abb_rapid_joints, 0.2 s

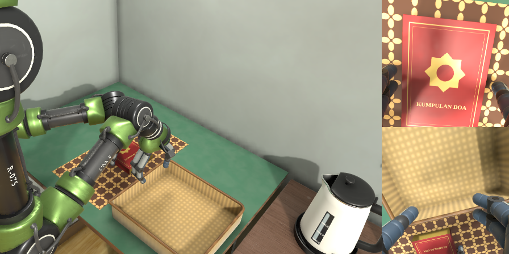R joints -8 -8 122 -12 -76 -163, 462 -188 118, 0 0 -100, -99 17 0, 72, tips 0 -45 146, 12 44 147, -12 44 147. L joints -32 12 84 -29 -66 -145, 538 7 29, 0 14 -99, 100 1 0, 126, tips 0 72 145, 12 -71 147, -12 -71 146. Torso joints 693. Base. Camera -72 -659 806, 67 45 -59, 62 -78 10
T_ROB_R: MoveAbsJ [-8.4,-8.0,121.9,-12.0,-75.6,-163.0], vmax, fine, tool0;
T_ROB_R: g_MoveTo 72.4;
T_ROB_R: Set_thumb [0.0,-45.4,145.6];
T_ROB_R: Set_index [11.5,44.1,146.9];
T_ROB_R: Set_middle [-11.5,44.1,146.9];
T_ROB_L: MoveAbsJ [-32.4,11.6,84.0,-28.8,-66.3,-144.9], vmax, fine, tool0;
T_ROB_L: g_MoveTo 126.1;
T_ROB_L: Set_thumb [0.0,72.3,145.4];
T_ROB_L: Set_index [11.5,-71.0,146.6];
T_ROB_L: Set_middle [-11.5,-71.5,146.2];
Set_torso [693.0];
Set_base [0.0,0.0,0.0];

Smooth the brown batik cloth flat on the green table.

T_ROB_R: g_MoveTo 73.2;
T_ROB_R: Set_thumb [0.0,-46.0,145.9];
T_ROB_R: Set_index [11.5,44.5,146.9];
T_ROB_R: Set_middle [-11.5,44.5,146.9];
T_ROB_L: MoveAbsJ [-32.2,11.6,88.9,-27.4,-70.3,-147.4], vmax, fine, tool0;
T_ROB_L: Set_thumb [0.0,72.5,145.4];
T_ROB_L: Set_index [11.5,-71.7,146.6];
T_ROB_L: Set_middle [-11.5,-71.2,146.2];
